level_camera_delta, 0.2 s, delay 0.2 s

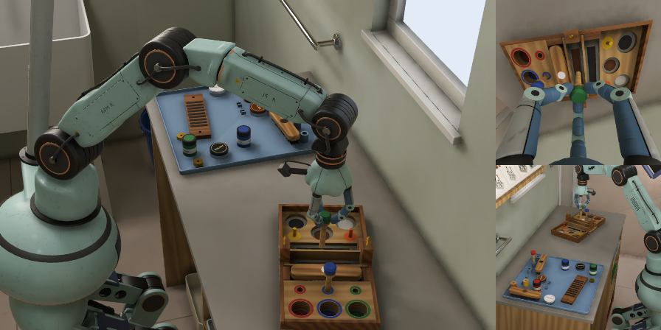R 162 1036 1156, -1 100 1, 62 0 78, 19, tips 0 -18 145, 15 9 145, -15 9 145. Base. Camera 1189, 0 61 79, 100 0 0

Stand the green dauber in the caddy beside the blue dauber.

R548505425499500499485t500506497i491495496m509495496
